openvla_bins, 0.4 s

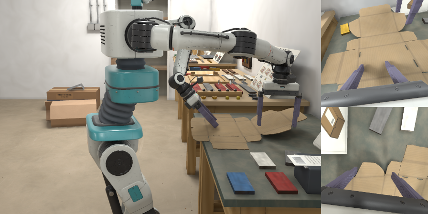R 469 65 1350, -2 97 23, -100 -3 6, 128. L 248 69 1547, 68 73 13, -7 23 -97, 80. Base. Camera 1225, 0 -97 -23

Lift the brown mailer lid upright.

110 101 122 128 128 128 255 128 128 128 128 128 128 160 128 128 128
